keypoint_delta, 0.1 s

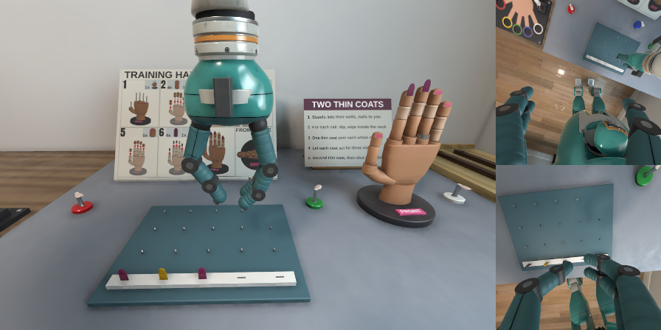R -19 137 226, 1 100 0, 100 -1 -2, 15, tips 0 -17 146, 12 16 146, -12 16 147. L -190 -144 102, 0 100 0, 94 0 34, 126, tips 0 75 145, 12 -74 147, -12 -74 147. Base. Head -20 24. Camera 260, 0 41 91, 100 0 0

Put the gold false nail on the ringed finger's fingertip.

R453527477505500488491501513t500500500i500500500m500500500 L500499500500500500500500500 B500500500 E500500
